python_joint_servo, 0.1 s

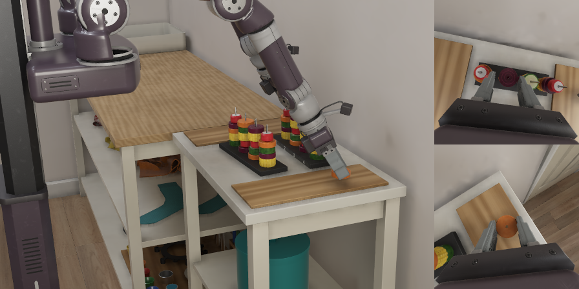R joints 4 57 51 45 -108 9 -57, 592 -262 47, 47 -18 -87, -36 -93 0, 43. L joints -20 60 16 78 -105 11 -56, 600 34 127, 51 1 -86, 2 -100 0, 48. Torso joints 903. Base. Camera -131 -1592 638, 28 90 -33, 95 -31 -4
right.servo_j([0.075, 1.000, 0.894, 0.784, -1.887, 0.152, -0.998])
right.gripper.move(0.043)
left.servo_j([-0.352, 1.052, 0.280, 1.354, -1.837, 0.190, -0.979])
left.gripper.move(0.048)
torso.move(0.903)
base.move(0.000, 0.000, 0.000)

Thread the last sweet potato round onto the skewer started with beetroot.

right.servo_j([0.026, 0.860, 0.896, 0.926, -1.851, 0.162, -1.012])
right.gripper.move(0.041)
left.servo_j([-0.301, 0.858, 0.457, 1.398, -1.969, 0.196, -0.850])
left.gripper.move(0.088)
